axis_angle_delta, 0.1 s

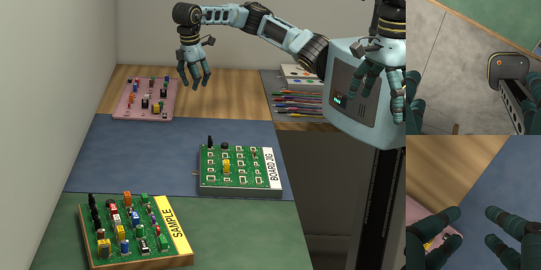R 394 -410 131, -18 -3 -98, -20 98 0, 26, tips 19 -21 131, 19 21 131, -19 21 131, -19 -21 131. L 402 402 355, 0 0 -100, 0 -100 0, 112, tips 19 66 131, 19 -66 131, -19 -66 131, -19 66 131. Base. Camera 1200 1217 755, -42 -81 -40, -90 44 5

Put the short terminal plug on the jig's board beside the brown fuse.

right position: -1.1 -6.9 -0.2; rotation: 0.05 -0.33 0.94 10.6; index: 0.0 0.0 0.0; middle: 0.0 -0.1 0.1; ring: 0.0 0.1 0.0
left position: 0.0 0.0 0.0; rotation: 0.98 -0.18 -0.02 0.1
base: 0.0 0.0 0.0
